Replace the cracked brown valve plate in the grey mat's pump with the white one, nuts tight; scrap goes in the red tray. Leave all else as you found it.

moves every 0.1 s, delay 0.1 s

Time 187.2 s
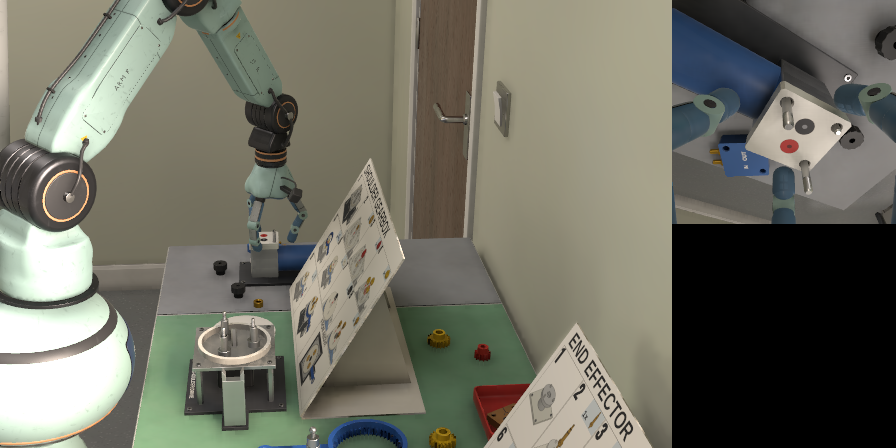C523 R468696690496600499400496491072t500458646i539522647m460523647e435566647

R500494500m502499500
R500484500
R500478500500503500500t500497500i502501500m498501500
R500476500500509500500
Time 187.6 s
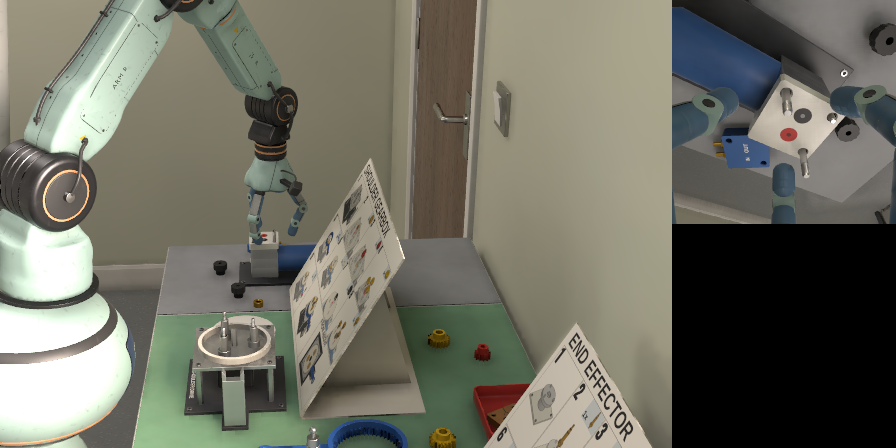C523 R468692690496600499400496492070t500457646i537521647m462521647e434565646

R500476499501520499500
R500475500503534497500
R499476501504544496500
R498476502506547496500
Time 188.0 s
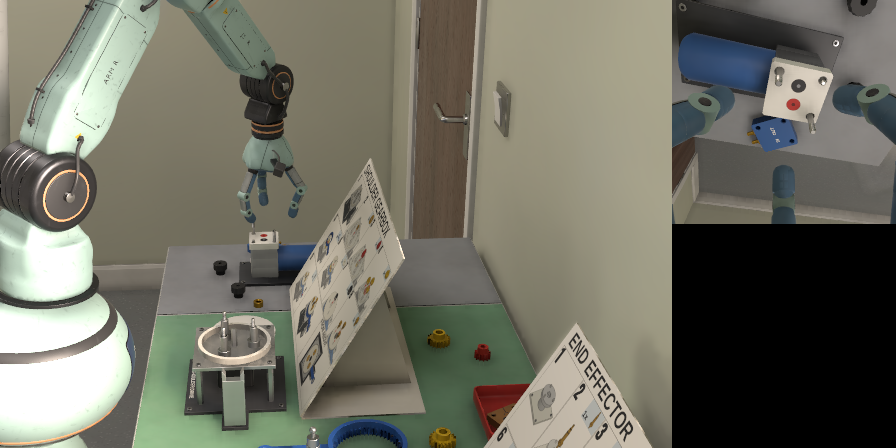C523 R468681690500600504405499531074t500455646i539522647m461522647e429558640

R497478506508548497500
R496482511509549499500
R495489516509550501500
R495497520508550504500
